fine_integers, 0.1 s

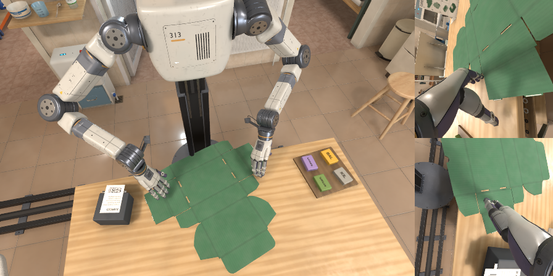R 348 -272 864, -26 -44 -86, 44 74 -51, 27, tips 55 104 74, 26 143 97, 5 149 108, -18 145 98, -39 121 88. L 355 245 822, 21 35 -91, -64 76 14, 96, tips 15 12 123, 21 -106 124, 4 -106 125, -13 -107 122, -28 -104 102. Base. Camera 804 -64 1762, -56 8 -82, 19 98 -4
34821,-27158,86433,-7695,-28024,7710,2695,5501,10404,7404,2649,14313,9704,547,14885,10757,-1764,14461,9757,-3937,12120,8755,35477,24464,82170,-9214,26410,3756,9600,1506,1207,12306,2128,-10568,12424,400,-10623,12529,-1251,-10690,12155,-2812,-10440,10220,0,0,0

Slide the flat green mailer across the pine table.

39099,-26431,86940,-8003,-27789,7735,2717,5503,10406,7396,2642,14346,9659,449,15296,10246,-1758,14462,9754,-4029,12305,8477,35347,24546,81933,-9162,26485,3908,9600,1507,1203,12307,2334,-10471,12480,401,-10620,12530,-1251,-10691,12154,-2811,-10437,10222,-3,3,2
